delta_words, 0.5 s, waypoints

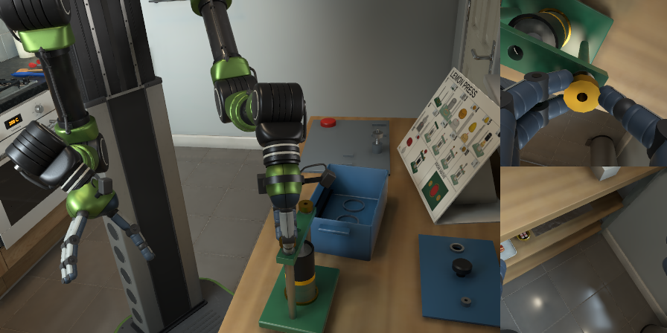R -287 494 620, 29 71 -64, -68 -32 -66, 126, tips 0 -75 146, 12 74 147, -12 74 147. L 18 497 651, 0 100 2, 0 2 -100, 19, tips 0 19 145, 12 -17 146, -12 -17 147. Base. Camera 707, -4 47 88, 100 9 0

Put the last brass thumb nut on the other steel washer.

R right 0i500500500m500500500 L down 5 cw 2 close 15t500489497i500510497m500510496 B500500500
